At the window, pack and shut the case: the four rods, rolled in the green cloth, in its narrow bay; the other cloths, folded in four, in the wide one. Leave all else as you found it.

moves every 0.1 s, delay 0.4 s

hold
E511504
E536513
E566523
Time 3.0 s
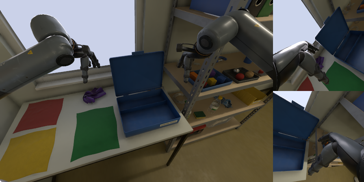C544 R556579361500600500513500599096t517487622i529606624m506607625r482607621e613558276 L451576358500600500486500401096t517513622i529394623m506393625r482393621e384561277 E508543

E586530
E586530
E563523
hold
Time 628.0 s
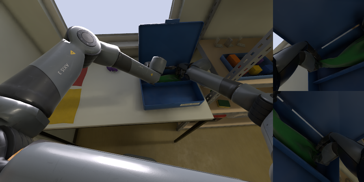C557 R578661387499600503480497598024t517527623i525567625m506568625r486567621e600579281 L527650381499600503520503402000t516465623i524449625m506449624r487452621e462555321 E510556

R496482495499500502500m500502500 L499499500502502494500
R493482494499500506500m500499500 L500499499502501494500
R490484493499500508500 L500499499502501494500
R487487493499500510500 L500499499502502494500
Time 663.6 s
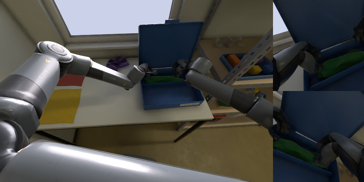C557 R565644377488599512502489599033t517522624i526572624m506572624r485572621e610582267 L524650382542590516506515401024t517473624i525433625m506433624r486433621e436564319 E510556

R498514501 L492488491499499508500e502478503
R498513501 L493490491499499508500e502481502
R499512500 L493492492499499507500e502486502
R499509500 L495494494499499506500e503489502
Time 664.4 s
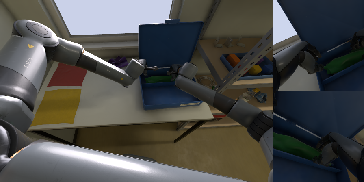C557 R562655379494599509511491599033t517522624i526572624m506572624r485572621e602589271 L517639377528595515506514401024t517473624i525433625m506433624r486433621e432550320 E510556

hold
Rt500506500i500496500m500496500r500496500
hold
Ri500496500m500496500r500496500
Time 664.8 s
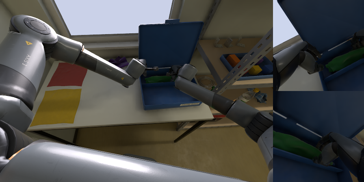C557 R562657379494599509511491599033t517522624i526572624m506572624r485572621e601590271 L516638376525596515506514401024t517473624i525433625m506433624r486433621e433548320 E510556

Rt500504500i500496500m500496500r500496500
Rt500504500i500496500m500496500r500496500
Ri500496500m500496500r500496500
Rt500504500i500496500m500496500r500496500
Rt500504500i500496500m500496500r500496500
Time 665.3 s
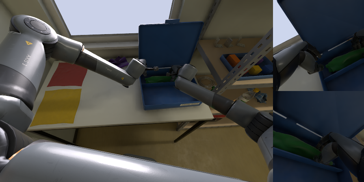C557 R562657379494599509511491599025t517527624i525568624m506569624r485569621e601590271 L516638376525596515506514401024t517473624i525433625m506433624r486433621e433548320 E510556

Rt500504500i500496500m500496500r500496500
Rt500504500i500496500m500496500r500496500
Rt500504500i500496500m500496500r500496500
Rt500504500i500495500m500496500r500496500
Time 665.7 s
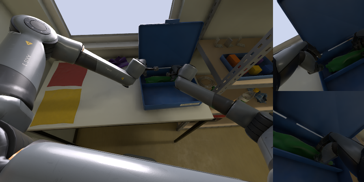C557 R562657379494599509511491599016t517531624i525564624m506564624r486564621e601590271 L516638376525596515506514401024t517473624i525433625m506433624r486433621e433548320 E510556

Rt500505500i500495500m500496500r500496500
Rt500505500i500495500m500495500r500496500
Rt500505500i500495500m500495500r500496500
Rt500505500i499494500m500495500r500496500
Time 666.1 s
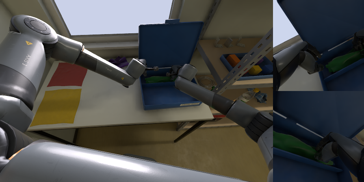C557 R562657379494599509511491599007t517536624i525559625m506559624r486559621e601590271 L516638376525596515506514401024t517473624i525433625m506433624r486433621e433548320 E510556

Rt500507500i499493499m500494500r500496500
Rt500503499m500494499r500496500
Rt501511496i499493497m500496498r500495500
Rt502523492i499487495m500494496
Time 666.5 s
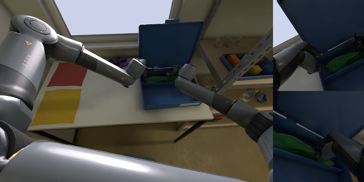C557 R562657379494599509511491599000t517539624i524555625m506555625r487554621e601590271 L516638376525596515506514401024t517473624i525433625m506433624r486433621e433548320 E510556

Rt504533487i499483493m500492495
Rt505535486i499483493m500491496
hold
Rm500490495
